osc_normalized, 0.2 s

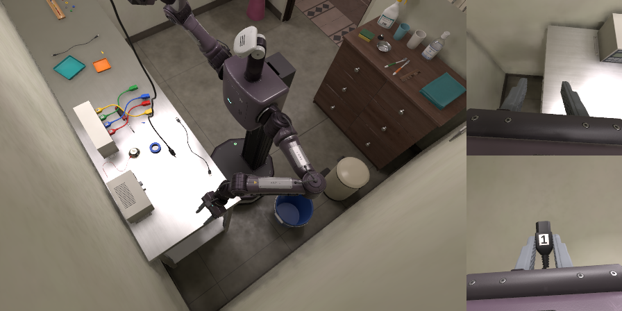R 501 -133 1869, 87 12 47, 13 -99 1, 25. L 537 331 1056, 65 0 -76, 0 -100 0, 52. Base. Camera 675 623 2400, -29 -31 -91, -82 57 6

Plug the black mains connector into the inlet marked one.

[-0.022, -0.353, 0.001, -0.002, 0.000, -0.029, 0.99, 0.000, 0.000, 0.000, 0.000, 0.000, 0.000, 0.05, 0.000, 0.000, 0.000]
